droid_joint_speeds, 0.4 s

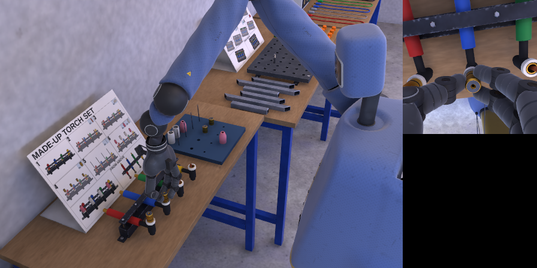R joints 137 -3 -115 110 -47 35 -57, 560 218 89, 0 0 -100, -12 -99 0, 7, tips 0 -15 176, 15 14 178, -15 15 178. Torso joints 506. Base. Camera -79 963 998, 45 -68 -58, -86 -52 -5

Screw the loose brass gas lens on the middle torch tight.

[-0.19, 0.08, 0.20, -0.02, -0.32, -0.09, 1.76, 1.00, 0.000, 0.000, 0.000, 0.000, 0.000, 0.000, 0.000, 0.000, 0.000, -0.001, 0.000, 0.000, 0.000]
